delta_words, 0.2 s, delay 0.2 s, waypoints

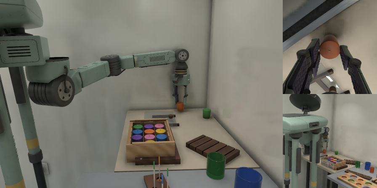R 203 324 1024, 0 100 0, 84 -1 -54, 37. Base. Camera 386, -1 26 97, 100 4 0

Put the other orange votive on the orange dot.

R left 1 up 66 near 11 tipaway 0 close 6 B500500500
